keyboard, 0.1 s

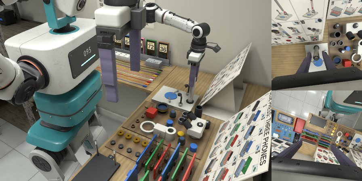R -29 247 419, 0 100 0, 33 0 94, 128. L 280 557 915, 0 100 0, -48 0 -88, 47. Base. Camera 1503, -1 55 83, 100 2 0

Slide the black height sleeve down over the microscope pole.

L> r7
